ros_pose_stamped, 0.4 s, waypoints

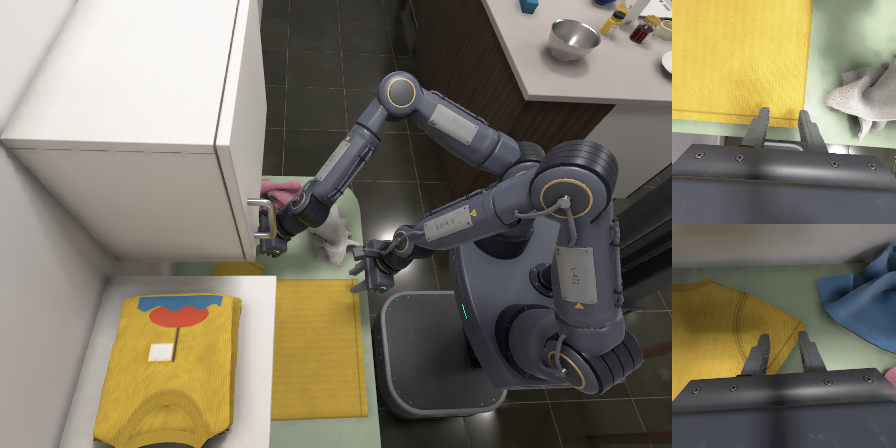R 704 -123 871, 69 6 -72, 9 -100 0, 35. L 435 -27 880, 42 0 -91, 0 -100 0, 36. Base. Camera 574 325 1735, -10 -51 -85, -100 4 9
right_pose: {position: {x: 0.7043, y: -0.1227, z: 0.8706}, orientation: {x: -0.926, y: -0.043, z: -0.374, w: 0.018}}
right_gripper: {position: 0.0354}
left_pose: {position: {x: 0.4350, y: -0.0265, z: 0.8798}, orientation: {x: -0.976, y: -0.002, z: -0.217, w: 0.000}}
left_gripper: {position: 0.0359}
base: {forward: 0.0000, left: 0.0000, turn_left: 0.000}

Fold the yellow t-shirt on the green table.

right_pose: {position: {x: 0.7226, y: -0.1192, z: 0.8548}, orientation: {x: -0.923, y: -0.041, z: -0.382, w: 0.017}}
left_pose: {position: {x: 0.4293, y: -0.0397, z: 0.8530}, orientation: {x: -0.976, y: 0.003, z: -0.217, w: 0.000}}
